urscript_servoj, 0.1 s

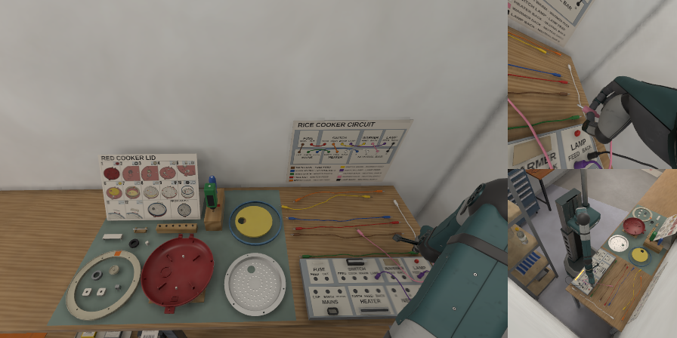R joints 38 46 112 -26 -1, 532 -355 119, 15 -13 -98, 77 -60 20, 0, tips 18 35 107, 19 55 108, 7 46 62. Torso joints 724. Base. Camera 23 182 883, 74 8 -66, 10 -99 0
servoj([0.6700, 0.8036, 1.9527, -0.4592, -0.0125])
rq_move(254)
set_thumb([0.018, 0.035, 0.107])
set_index([0.019, 0.055, 0.108])
set_middle([0.007, 0.046, 0.062])
set_torso([0.724])
set_base([0.000, 0.000, 0.0000])

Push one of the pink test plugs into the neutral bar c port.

servoj([0.6603, 0.8236, 1.8912, -0.3667, 0.1553])
rq_move(255)
set_thumb([0.021, 0.055, 0.095])
set_index([0.024, 0.035, 0.091])
set_base([0.000, 0.000, -0.0003])
